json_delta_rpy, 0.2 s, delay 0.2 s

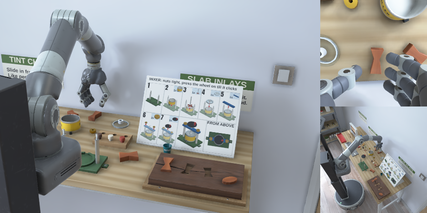R 720 273 96, 5 4 -100, -14 99 3, 42, tips 0 -34 176, 30 31 178, 0 32 178, -30 32 178. Base. Camera -691 -768 833, 82 40 -40, 45 -89 3

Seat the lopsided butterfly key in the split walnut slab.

{"arm": {"position": {"x": 1.0, "y": 1.5, "z": -7.2}}}
